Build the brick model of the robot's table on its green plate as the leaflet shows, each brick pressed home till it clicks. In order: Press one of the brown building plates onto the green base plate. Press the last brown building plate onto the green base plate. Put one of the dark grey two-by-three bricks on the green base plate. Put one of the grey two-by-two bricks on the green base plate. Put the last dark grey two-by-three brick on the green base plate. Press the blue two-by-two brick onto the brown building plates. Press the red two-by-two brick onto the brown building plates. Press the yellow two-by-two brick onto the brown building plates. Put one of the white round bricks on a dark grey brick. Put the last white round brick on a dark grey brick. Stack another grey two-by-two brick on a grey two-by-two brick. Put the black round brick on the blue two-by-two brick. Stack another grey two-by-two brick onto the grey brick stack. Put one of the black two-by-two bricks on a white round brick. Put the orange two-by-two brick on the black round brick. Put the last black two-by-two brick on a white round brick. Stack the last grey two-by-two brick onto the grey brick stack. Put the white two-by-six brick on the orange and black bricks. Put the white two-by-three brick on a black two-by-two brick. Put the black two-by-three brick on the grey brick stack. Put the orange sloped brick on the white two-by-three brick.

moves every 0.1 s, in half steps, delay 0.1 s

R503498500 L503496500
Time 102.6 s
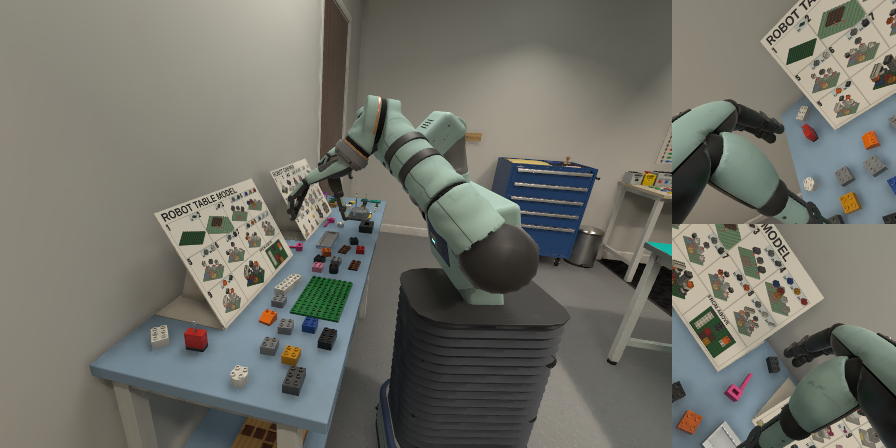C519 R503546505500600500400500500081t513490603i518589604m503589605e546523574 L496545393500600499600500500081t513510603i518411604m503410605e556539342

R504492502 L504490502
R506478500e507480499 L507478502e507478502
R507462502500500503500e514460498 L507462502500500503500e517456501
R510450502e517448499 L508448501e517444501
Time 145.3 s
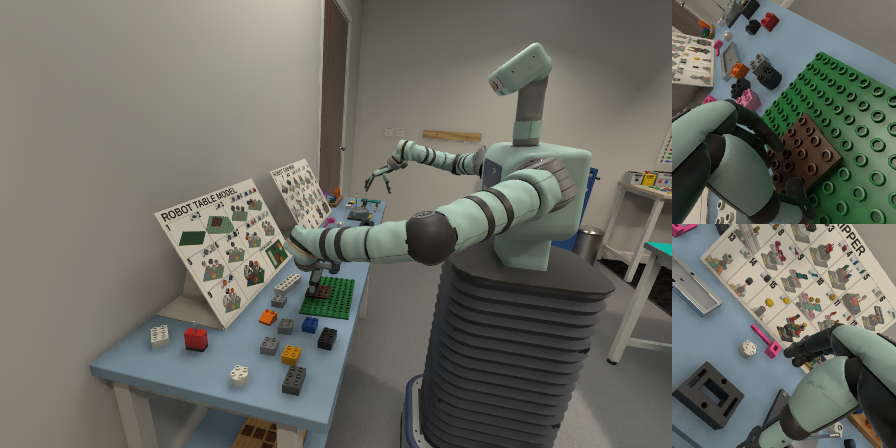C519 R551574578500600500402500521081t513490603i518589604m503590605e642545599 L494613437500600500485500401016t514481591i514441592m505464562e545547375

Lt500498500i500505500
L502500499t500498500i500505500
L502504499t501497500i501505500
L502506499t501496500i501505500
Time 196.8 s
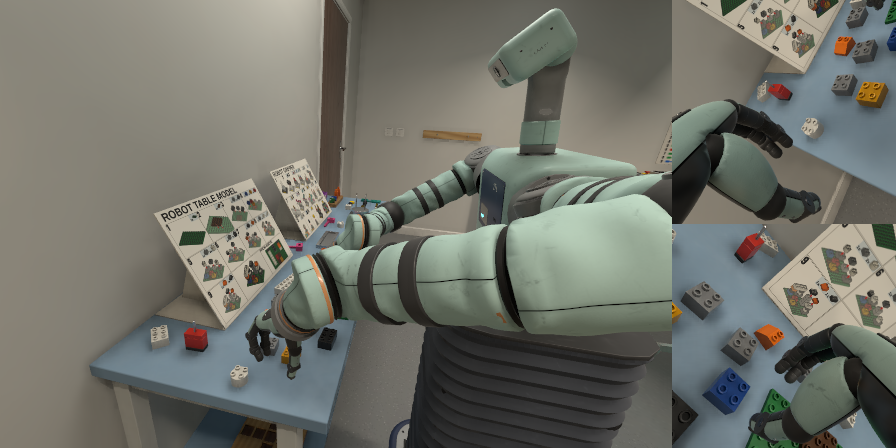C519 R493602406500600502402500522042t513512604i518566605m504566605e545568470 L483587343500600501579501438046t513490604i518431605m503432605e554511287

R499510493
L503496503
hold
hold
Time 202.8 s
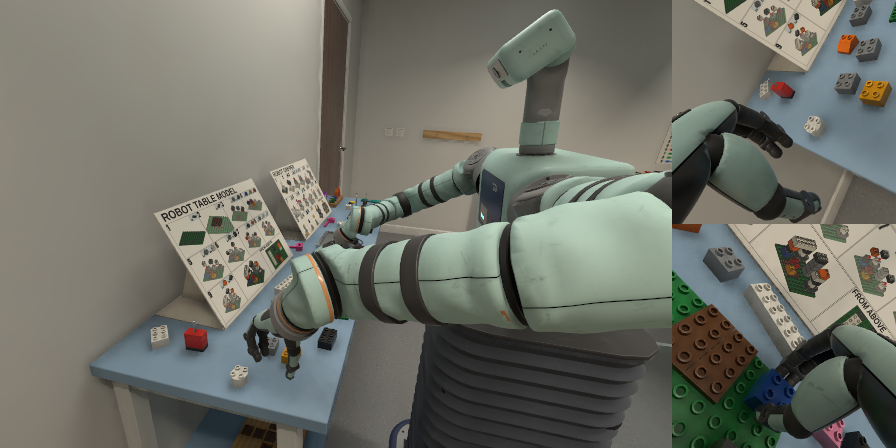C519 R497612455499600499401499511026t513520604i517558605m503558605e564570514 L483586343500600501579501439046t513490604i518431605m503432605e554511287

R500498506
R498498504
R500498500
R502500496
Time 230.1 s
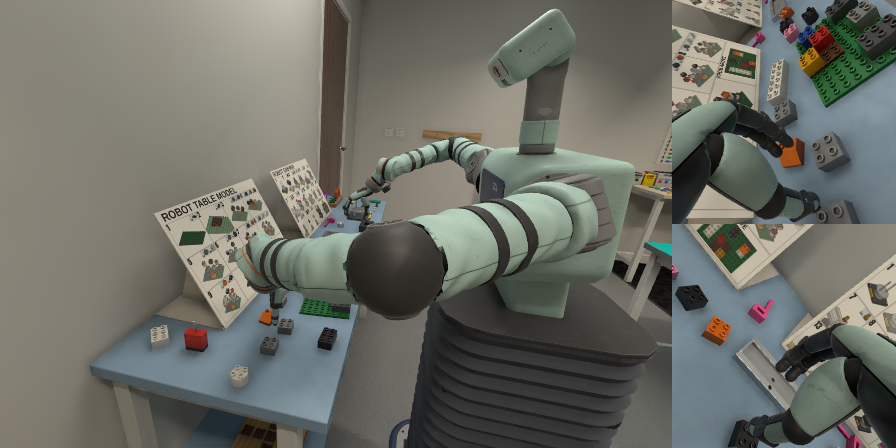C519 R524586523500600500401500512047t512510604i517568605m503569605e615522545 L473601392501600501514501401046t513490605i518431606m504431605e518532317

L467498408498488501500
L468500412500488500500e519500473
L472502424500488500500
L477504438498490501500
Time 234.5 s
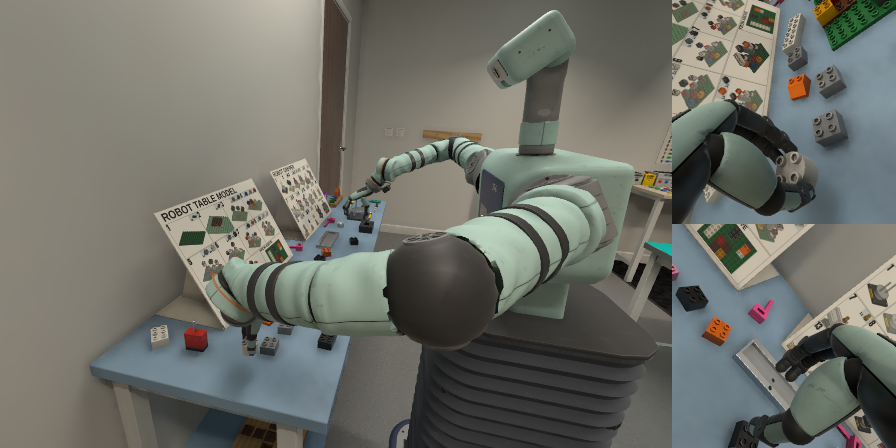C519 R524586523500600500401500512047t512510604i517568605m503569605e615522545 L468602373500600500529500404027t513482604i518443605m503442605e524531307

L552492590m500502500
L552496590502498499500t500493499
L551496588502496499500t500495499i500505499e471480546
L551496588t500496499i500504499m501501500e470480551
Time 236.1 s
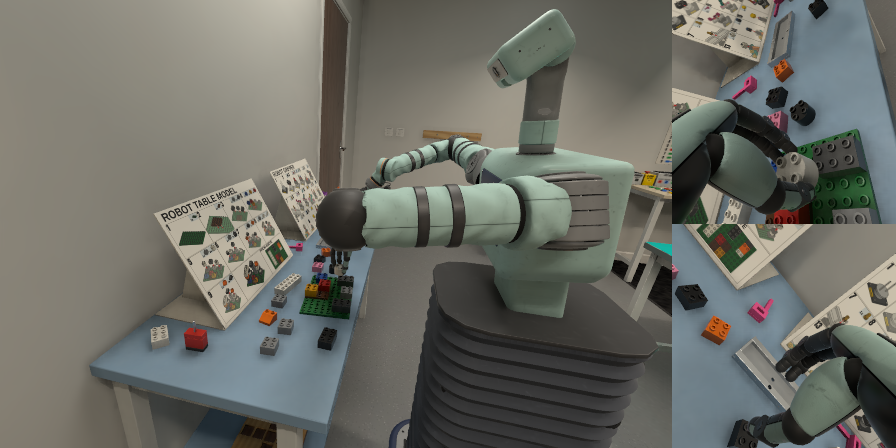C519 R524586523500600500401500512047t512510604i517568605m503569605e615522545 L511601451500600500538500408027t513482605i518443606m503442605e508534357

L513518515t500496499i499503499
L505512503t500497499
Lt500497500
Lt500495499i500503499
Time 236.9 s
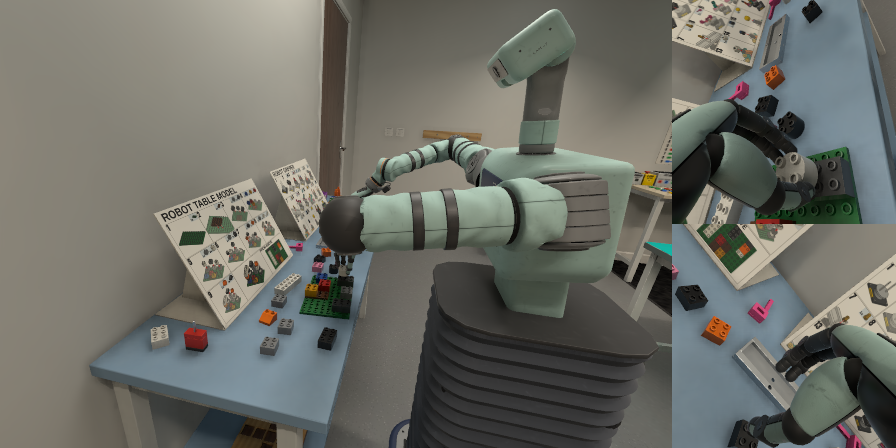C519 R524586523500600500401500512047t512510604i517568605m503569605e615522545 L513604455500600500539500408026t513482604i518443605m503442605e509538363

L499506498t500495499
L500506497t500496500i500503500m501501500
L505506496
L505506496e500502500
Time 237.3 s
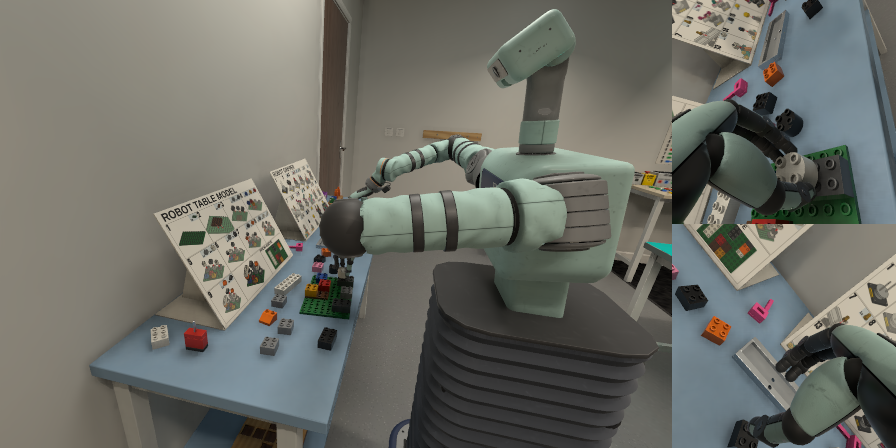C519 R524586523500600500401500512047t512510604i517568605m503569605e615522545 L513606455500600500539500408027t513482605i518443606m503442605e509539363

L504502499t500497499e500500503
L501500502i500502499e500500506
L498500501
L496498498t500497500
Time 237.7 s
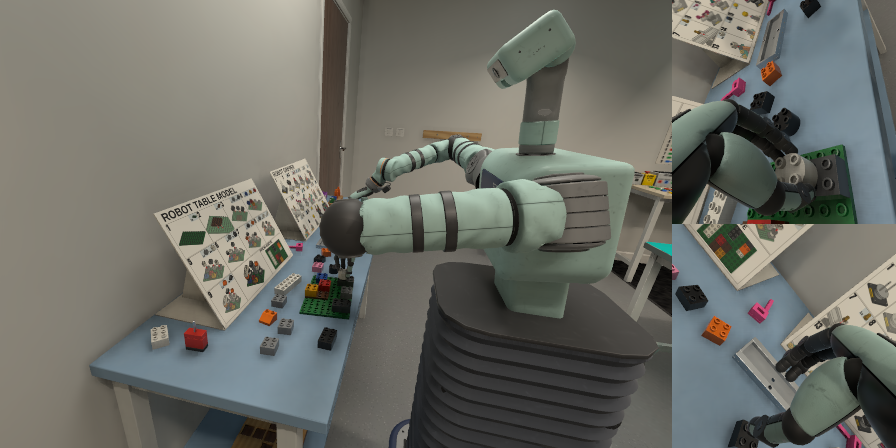C519 R524586523500600500401500512047t512510604i517568605m503569605e615522545 L513607455500600500539500408027t513483604i518444605m504442605e509540364

L499498496t500495500
L502498493t500492499i500503499
Lt500494499
L502498499t500496499
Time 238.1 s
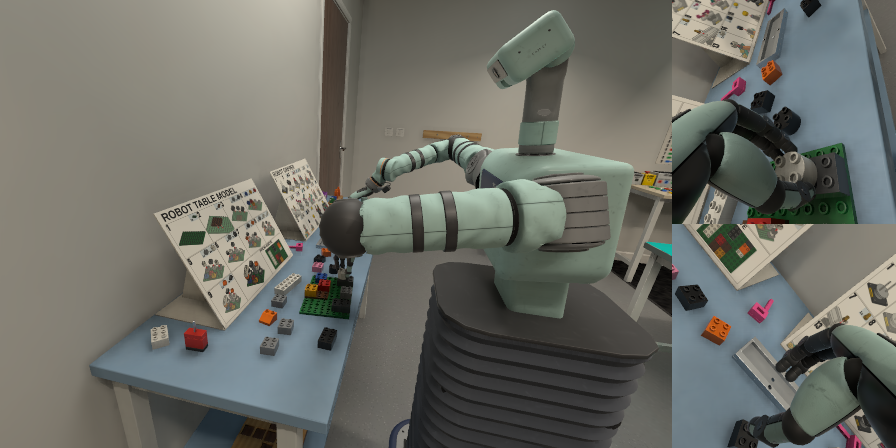C519 R524586523500600500401500512047t512510604i517568605m503569605e615522545 L513607455500600500539500408027t513481605i518443605m504441605e509540363

Lt500497500i500503500
Lt500497500
hold
hold
Lt500495499
Lt501489498i499506499m500503499
Lt502483496i499510497m500505498
Lt502480494i499513496m500507497
hold
L502498499m500507498
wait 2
L502500499
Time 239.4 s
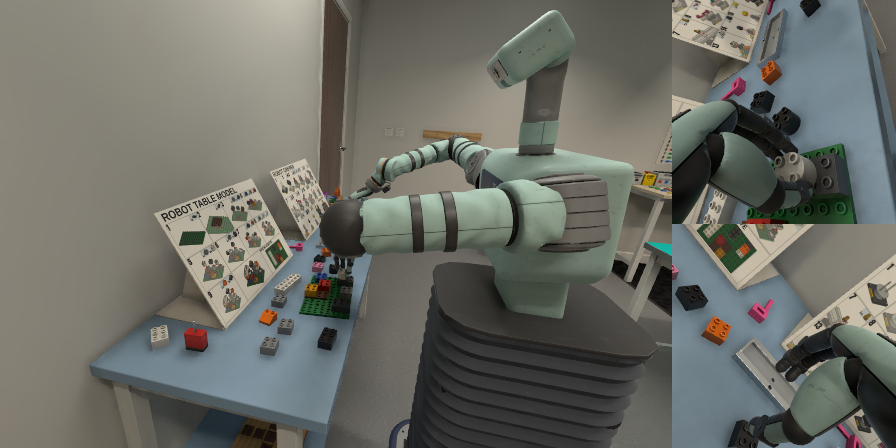C519 R524586523500600500401500512047t512510604i517568605m503569605e615522545 L513607455500600500539500408024t513480604i518444605m504443605e509540364

L502504499
L500508497
L500512497
L500514497
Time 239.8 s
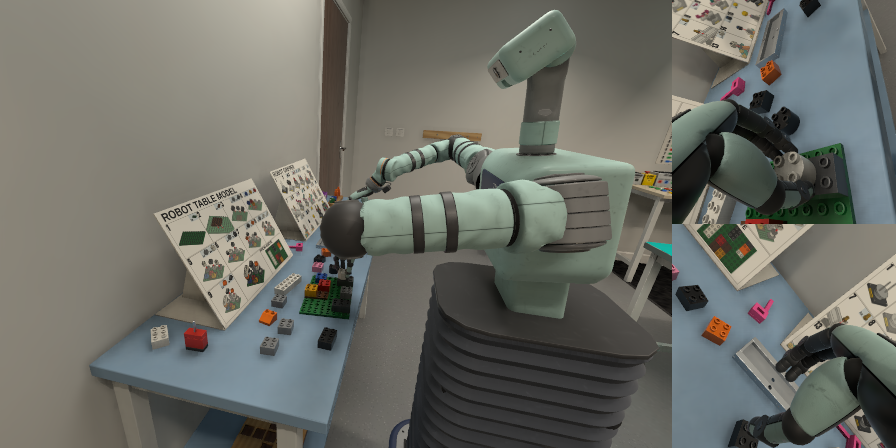C519 R524586523500600500401500512047t512510604i517568605m503569605e615522545 L513608455500600500539500408024t513480604i518444605m503443605e509540364

L500512497
hold
L502504499t502479494i499512496
L502498499
hold
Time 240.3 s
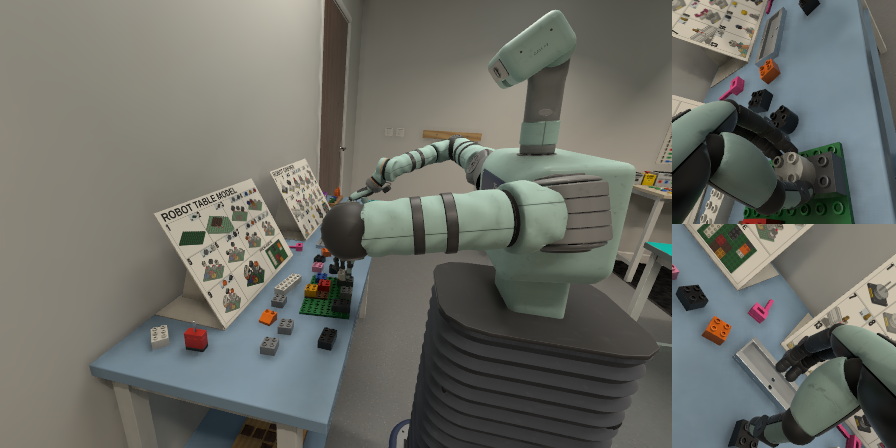C519 R524586523500600500401500512047t512510604i517568605m503569605e615522545 L513609455500600500539500408024t513481604i518445605m503443605e509541364

hold
hold
R499500511500502500500 Lt501489498i500506499m500503499
R495506528500504500500 Lt500501500i500501500m500501500
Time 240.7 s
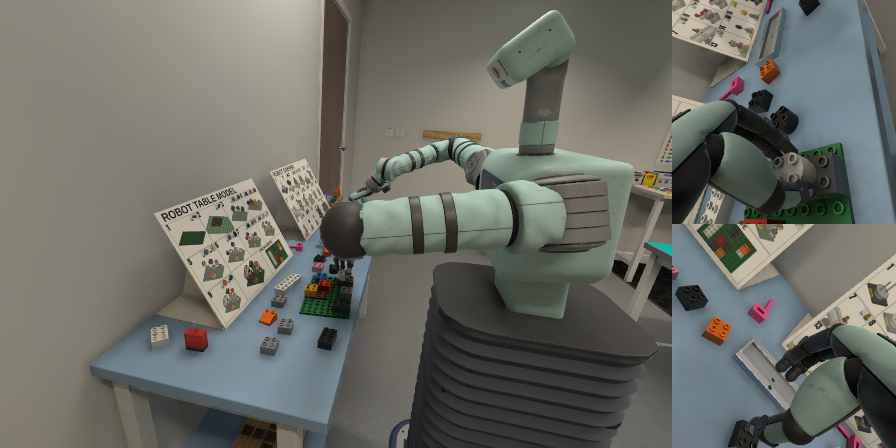C519 R524586523500600500401500512047t512510604i517568605m503569605e615522545 L513608455500600500539500408024t513481604i517445605m503443605e509541364

R492510543500506500500 Li500499500m500499500
R489512559501510502500 L502496496t500501500i500499500m500498500
R485516573501512502500 L502484496t500501500i500498500m500497500
R485520581500512500500 L500468494t500502500i500498500m500497500
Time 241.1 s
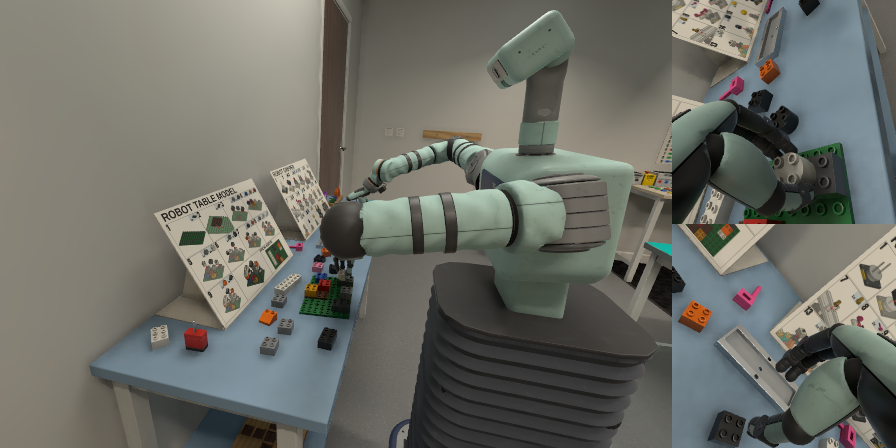C519 R522589533500600500401500517047t512510604i517568605m503569605e615523545 L513608455500600500539500408028t513483604i518443605m503441605e509541364

R484520587500514500500 L497462474502496499500t500508500i500490500m500492500
R483520588501514502500 L490462451502494499500i500490500m500492500
R483520585503514500500 L483470428500492500500t500505500
R483520585503514500500 L479476410498488501500
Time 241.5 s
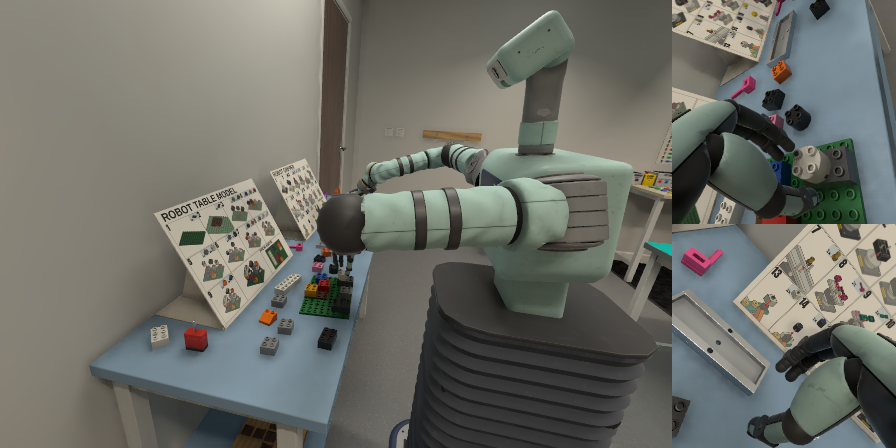C519 R518594552500600499404500526047t512510604i517568605m503569605e612529546 L512601450500600501542501409042t513489604i518435606m503434605e508536357

R484522587503514500500 L477482402500488500500e507474413
R486522585503514500500 L476484400500488500500
R485520575501512502500 L477484402499488498500
R488518560501510502500 L477486402497488500500
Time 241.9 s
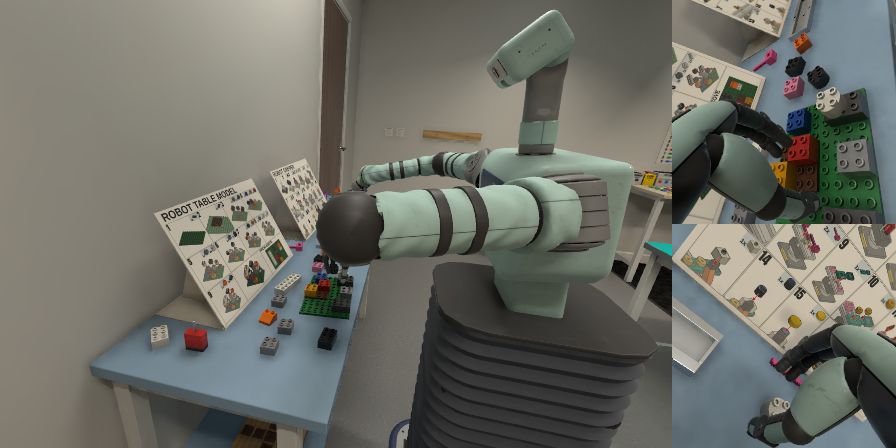C519 R514600572500600499407501536047t512510604i517568605m503569605e606538545 L506597429500600502550502413046t513491604i518432605m503432605e509531338

R492518541503508500500 L477486402497486500500
R497516521 L477486402500486500500
R498508507 L479486400500488500500
L477484402497488500500
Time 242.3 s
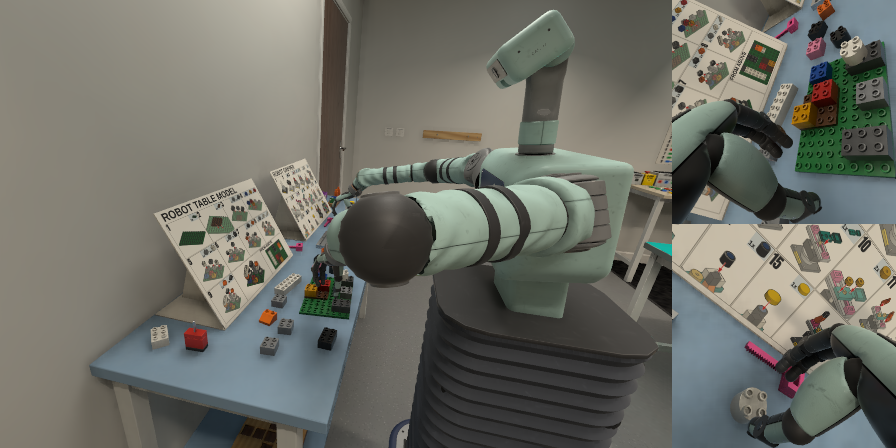C519 R512604582500600499409500541047t512510604i517568605m503569605e599544543 L501595408500600501558501419046t513491604i518432605m503432605e517526318

L477484402497488500500e551462436
R503496497 L477486402500488500500
L476484403500486500500
L477484404499486498500
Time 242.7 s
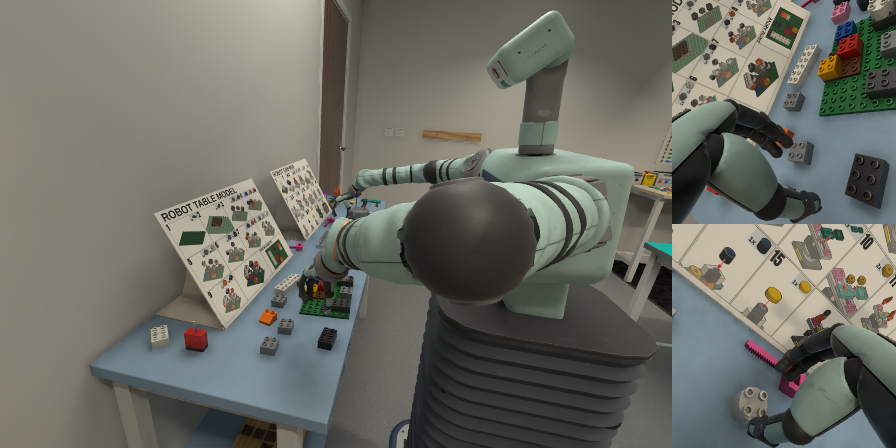C519 R512605582500600500409500541047t512510604i517568605m503569605e599545543 L495592387499600501565501424046t513491604i518432605m503432605e529518303

L477486404499488498500
L476486403498488501500
L476484403498488501500
L478484406500488500500
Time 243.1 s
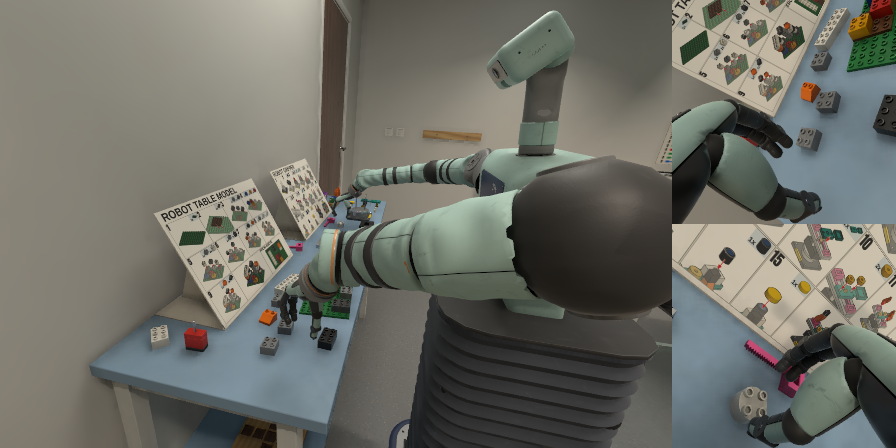C519 R512605582500600500409500541047t512510604i517568605m503569605e599545543 L490589366499600500573501431046t513491604i518432605m503432605e542513293

L482486416500488500500
L483488430497490500500
L487492448497494500500
L493494464500496500500
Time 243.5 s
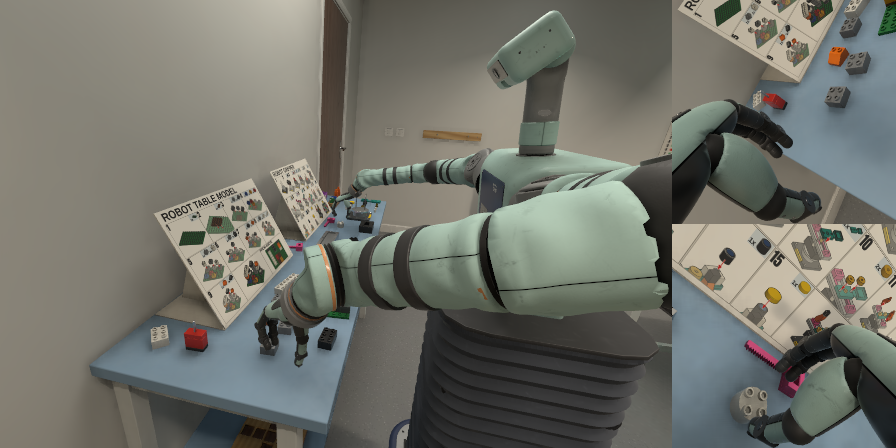C519 R512605582500600500409500541047t512510604i517568605m503569605e599545543 L485586347500600500578500438046t513491604i518432605m503432605e552510288

L496494480
hold
hold
L503498500
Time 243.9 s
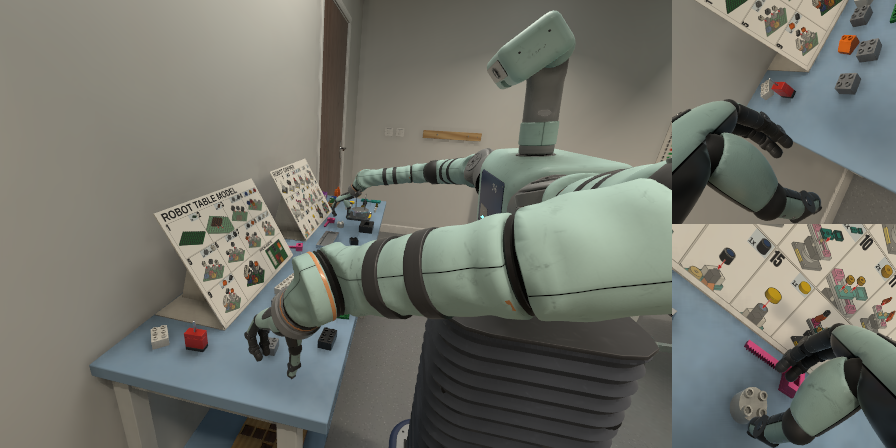C519 R512605582500600500409500541047t512510604i517568605m503569605e599545543 L484585342500600500579500439046t513491604i518432605m503432605e554509287

R502498499500502500500
R501506502500504500500
R501516502501506502500
R501528502
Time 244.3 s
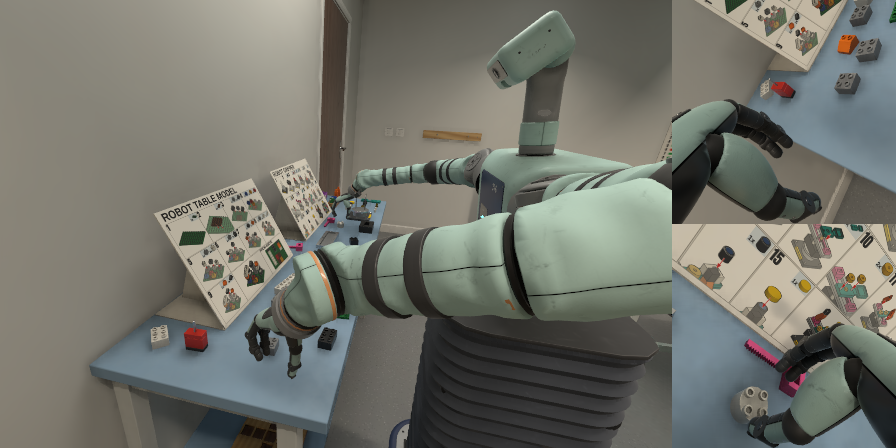C519 R512606582500600500409500543047t512510604i517568605m503569605e599545543 L484586342500600500579500439046t513491604i518432605m503432605e554509287

R500534500
R502528499
R500520497
R502508499
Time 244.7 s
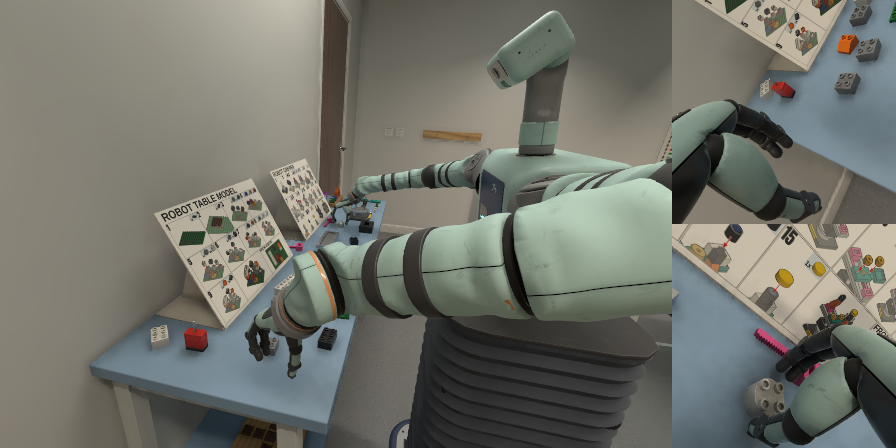C519 R512613582499600500410499544047t512510604i517568605m503569605e597549542 L484586343500600500579500439046t513491604i518432605m503432605e554509287

hold
hold
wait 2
Rt500506500i500495500m500495500
hold
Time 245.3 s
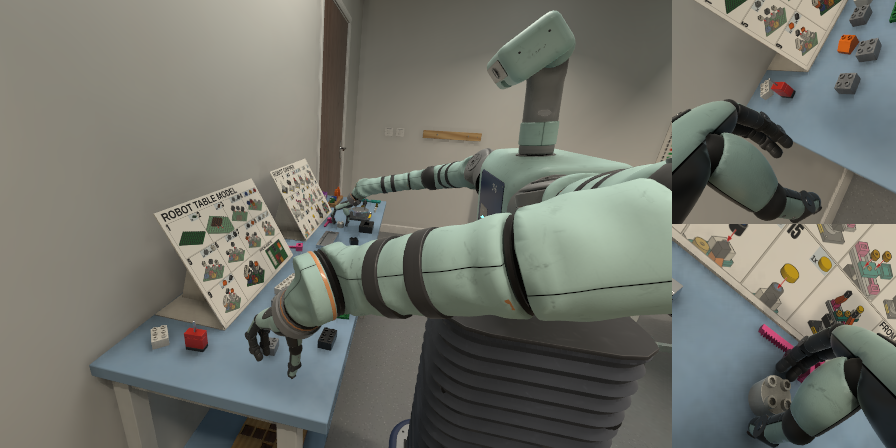C519 R512614582499600500410499544046t512510604i517568605m503569605e597550542 L484586342500600500579500439046t513491604i518432605m503432605e554509287

Rt500506500i500495500m500495500
Rt500505500i500495500m500495500
Ri500495500m500495500
Rt500504500m500496500
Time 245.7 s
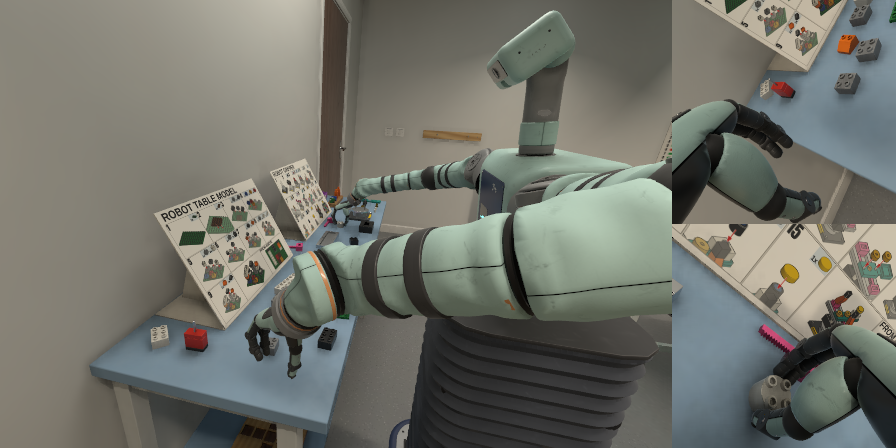C519 R512614582499600500410499544033t513517604i517561606m504562605e597550542 L484586342500600500579500439046t513491604i518432605m503432605e554509287

Ri500497500m500499500
Rt501511498i500492498m500497499
Rt502518495i500487496m500494498
Rt501516496i500489497m500495498
Rt501514497m500495499
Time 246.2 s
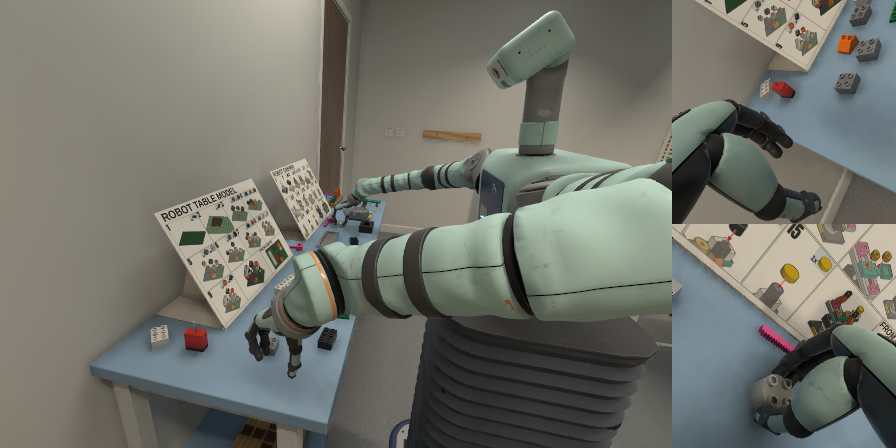C519 R512614582499600500410499544026t513520604i518558605m504558605e597550542 L484586342500600500579500439046t513491604i518432605m503432605e554509287

Rt501511498i500492498m500496499
Rt501509498i500493498m500497499
Rt501507499i499495499m500498500
R502488499t501505499i499496499m500499500
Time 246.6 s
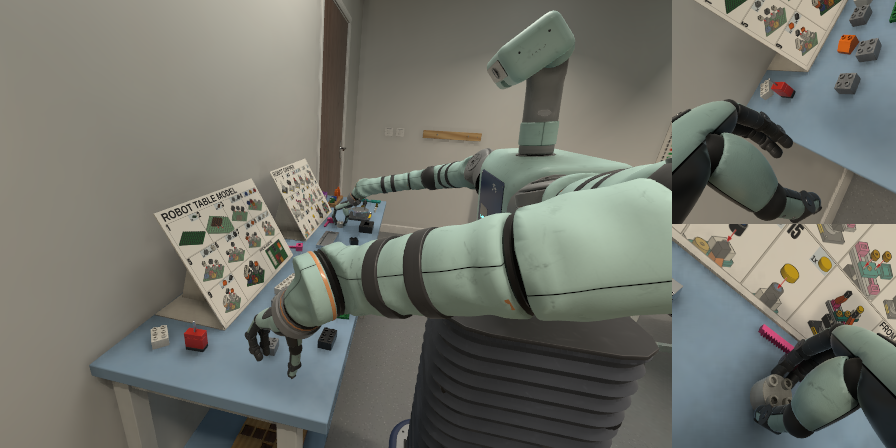C519 R512614582499600500410499544026t512520604i518558605m503558605e597550542 L484586342500600500579500439046t513491604i518432605m503432605e554509287

R502472499t501504499i499497500
R502454493500494500500
R503438482500488500500t500503500i500497500m500499500
R502436462500482500500
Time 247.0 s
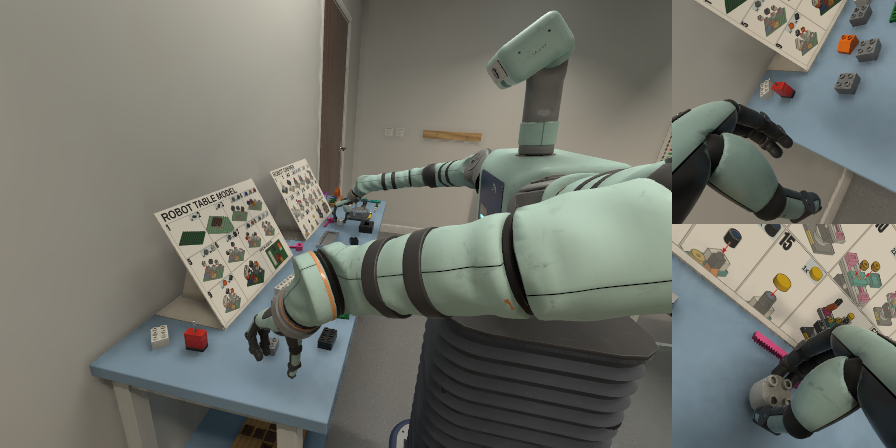C519 R512609582499600500409499542027t513519604i517558606m503558605e598547543 L484586343500600500579500439046t513491604i518432605m503432605e554509287

R500442432499478498500e523456509
R500458411499476498500t500503499i500498499
R501478399499474498500t500502499m500500499
R500492395497474500500i500499500
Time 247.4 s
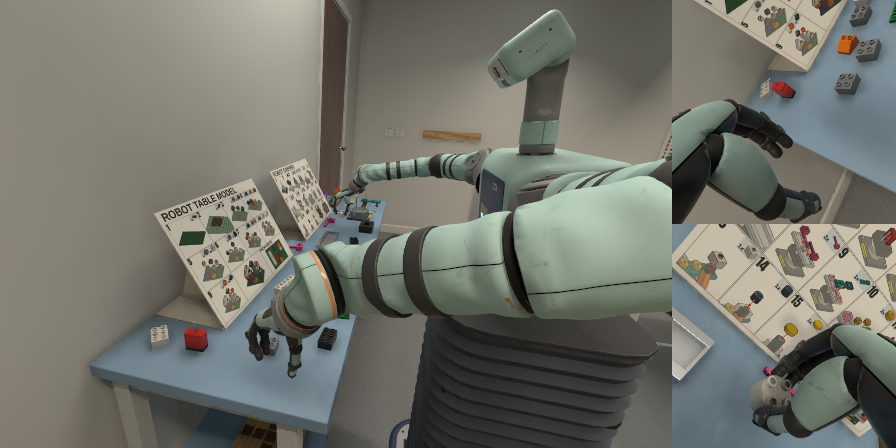C519 R511597568500600501404499528028t513518605i518558606m503558606e604538545 L484585343500600500579500439046t513491604i518432605m503432605e554509287

R499496393497476500500t500503500i500498500
R500498395497476500500t501507499i500496499m500499500
R500500395497474500500t501511498i500493498m500497500
R499500393500474500500t501510498
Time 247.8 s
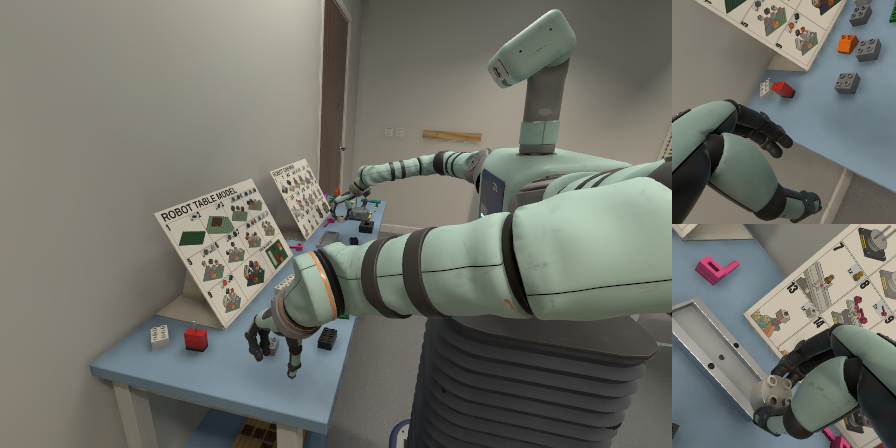C519 R511597546500600500400500510028t513518604i518558606m503559605e606536545 L484586342500600500579500439046t513491604i518432605m503432605e554509287

R499498393500476500500t501508499i500494499
R501496392497476500500t500506499i499495499
R499496393497474500500t500505499i499496499m501499499
R500498398499474498500t500504499i499497499
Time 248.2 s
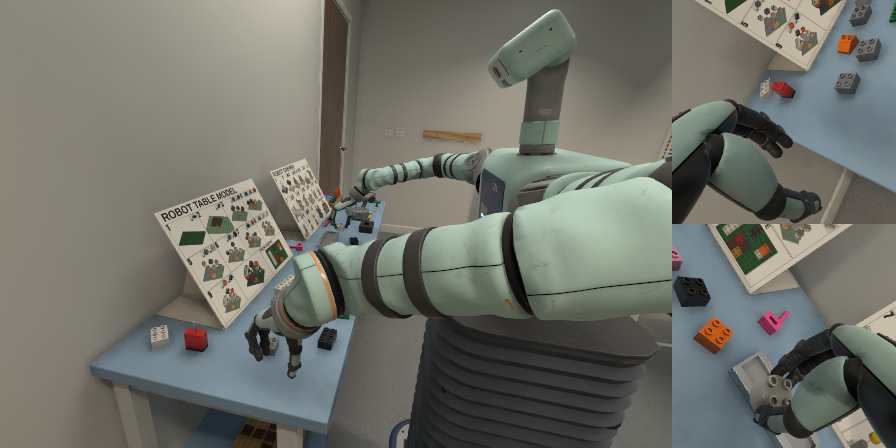C519 R510597522500600501400500491027t513519604i518558605m503558605e603539545 L484586342500600500579500439046t513491604i518432605m503432605e554509287

R500498395497476500500t500503500i500498500
R500498395498476501500m500499500
R500498395500474500500t501507499i500496499
R499498396499474498500t501506499
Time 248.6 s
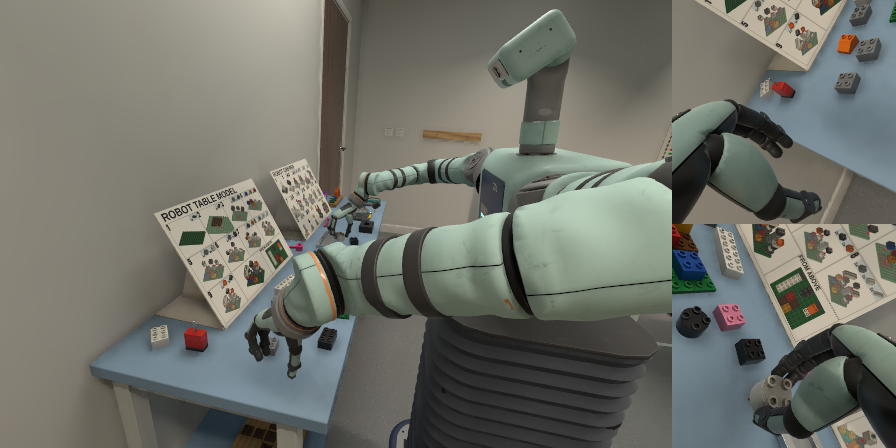C519 R510597499500600500404500472028t512518605i518558606m504558605e596545543 L484586342500600500579500439046t513491604i518432605m503432605e554509287

R500496398497476500500t501504499i500497499
R500496398498476501500i500498500m500499500
R500496398500476500500t500503500
R500498395500476500500t500504500i500497500
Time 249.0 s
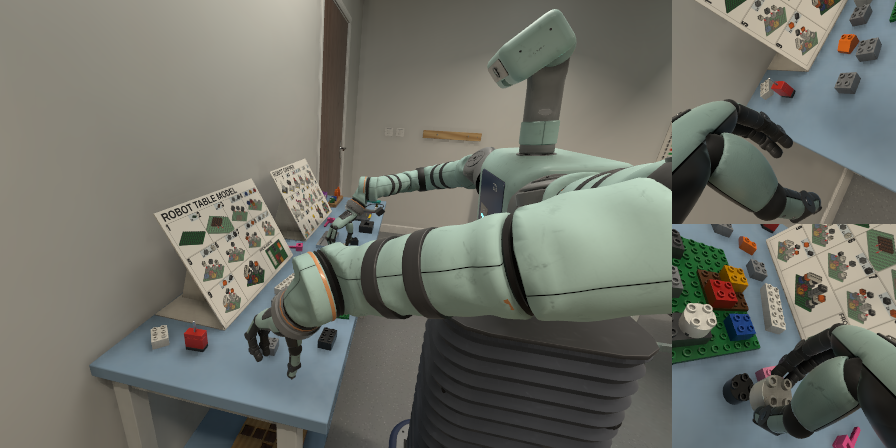C519 R509597476500600500411500454028t513518604i518558605m504559605e584552537 L484586342500600500579500439046t513491604i518432605m503432605e554509287

R500498395497476500500t500504499
R500496398497474500500t500503499
R500496398498474501500i499498499
R500498398498476501500t501502500
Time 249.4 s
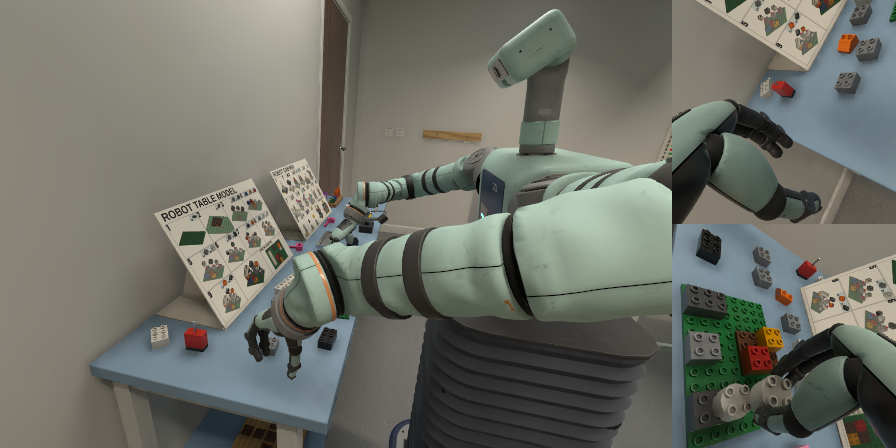C519 R509597453500600500421500438028t513518604i518558606m504559605e570558527 L484586342500600500579500439046t513491604i518432605m503432605e554509287

R501498399500476500500
R502498407500478500500t501505500i500497500
R501502421498482501500t500506499
R501508442498486501500t500506499
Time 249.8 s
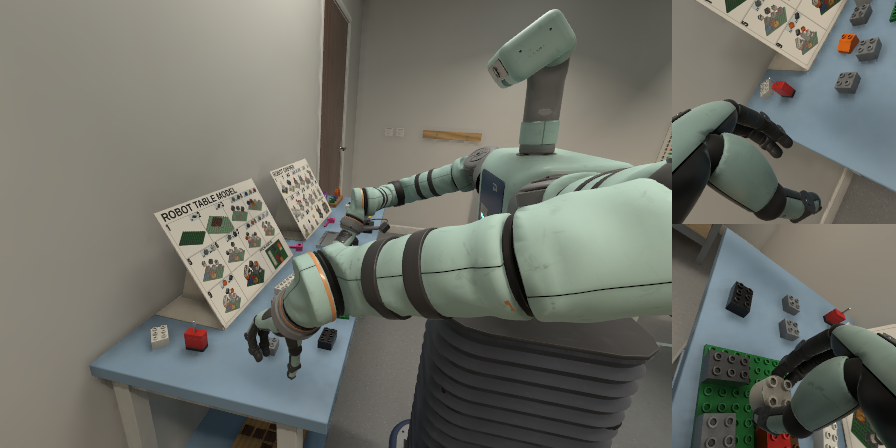C519 R508597430501600500434501425028t513518605i517558605m504558605e557561513 L484586342500600500579500439046t513491604i518432605m503432605e554509287

R503516469498490501500t500504499
R504516489t500503499i500497499
R503506497t500502500
hold
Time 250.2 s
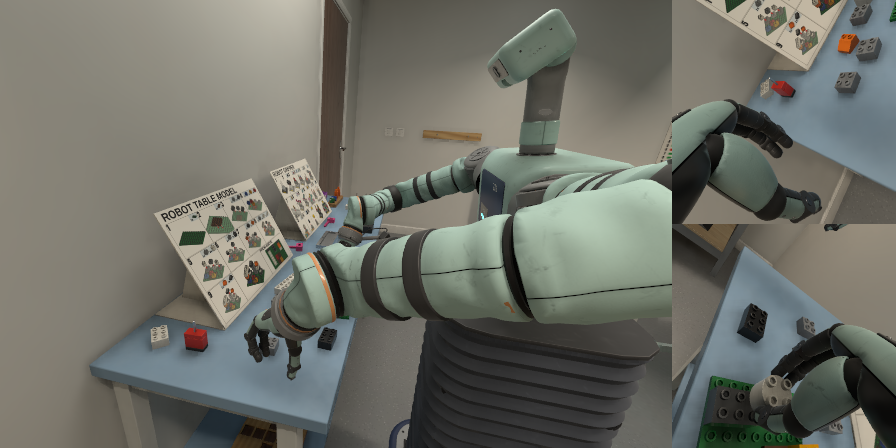C519 R508601421500600500440500420028t513519604i518558606m504559605e554564507 L484586342500600500579500439046t513491604i518432605m503432605e554509287

Ri500498500
hold
hold
R503498503t500502500
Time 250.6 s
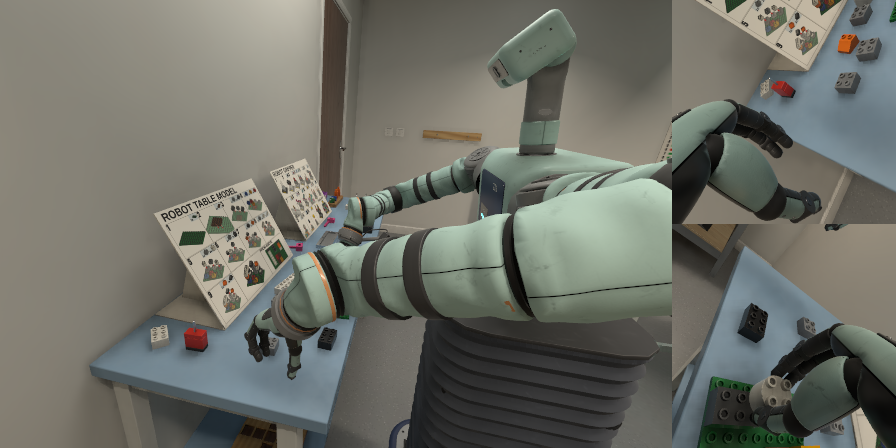C519 R508601421500600500440500420028t513518605i518558606m504558605e554564507 L484586342500600500579500439046t513491604i518432605m503432605e554509287

R502498506
hold
R503496503t500502499i500499499
hold
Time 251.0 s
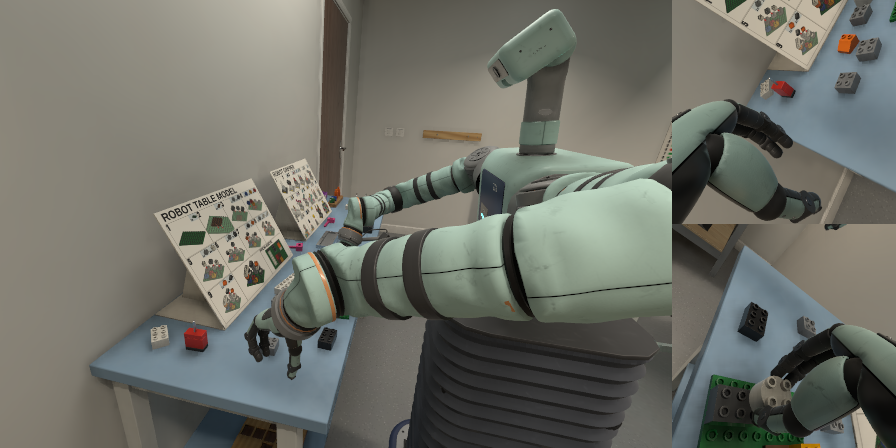C519 R508601422500600499440500420028t513517605i518558606m504558605e554564507 L484586342500600500579500439046t513491604i518432605m503432605e554509287

hold
R503510500500502497500t500504500i500498500
R503522500499504496500t500508499i500496500m500498500
R503522500t501510498i500494499m500497499
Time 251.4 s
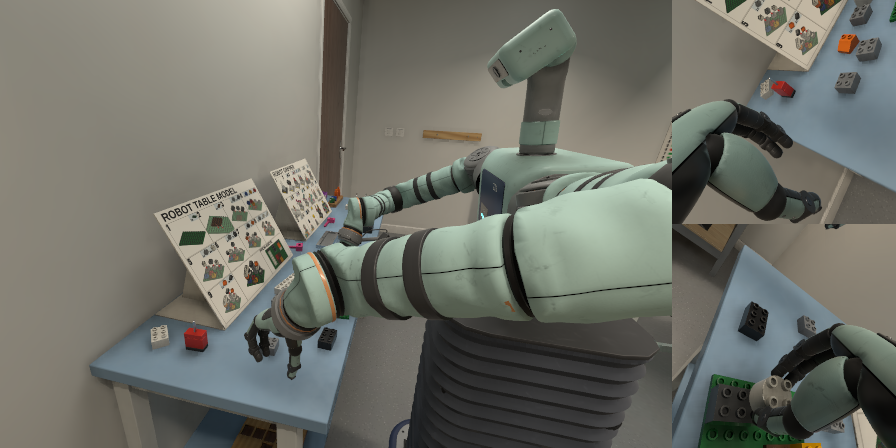C519 R508602422501600500439500421028t513518605i518558605m504558605e554564507 L484586342500600500579500439046t513491604i518432605m503432605e554509287

R503516500499500498500t500507499i499495499m500498499
R503510500t500505499i499496499
R504506499t500503499i499497499
R504502502m500499500
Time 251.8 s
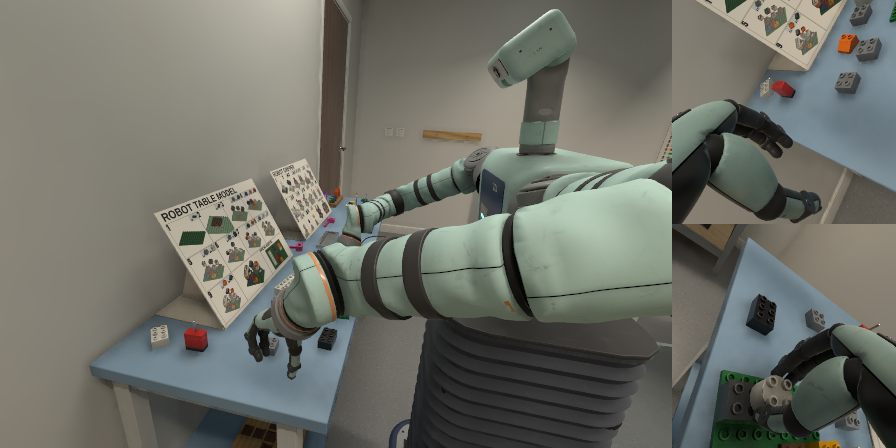C519 R509607422503600499438501421027t513519605i518558606m503558605e555567506 L484586342500600500579500439046t513491604i518432605m503432605e554509287

R502498506t501503500i500499500
R500498506t501504500i500498500
R497498503t501506499i500496499m500498499
R500498500t500505499i500497499
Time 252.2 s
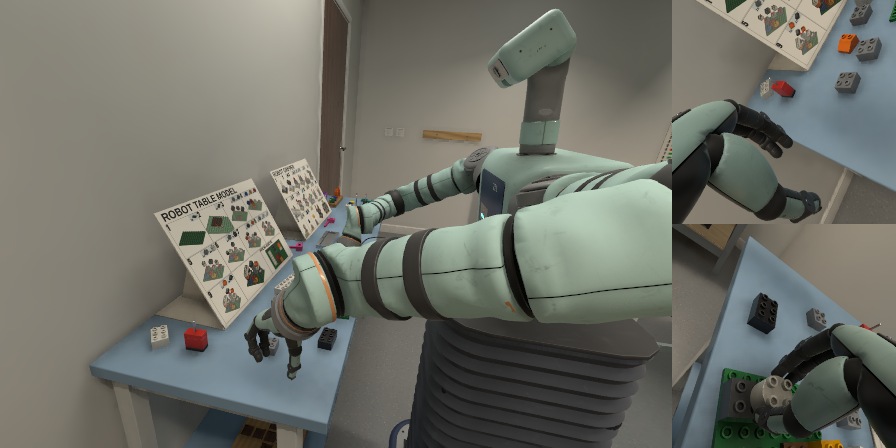C519 R509607422503600499439501421028t513518605i517558606m503559605e555567506 L484586342500600500579500439046t513491604i518432605m503432605e554509287

R503498497t500504500m500499500
Rt500503500i500498500
R504498502t500505499
Rt500504499
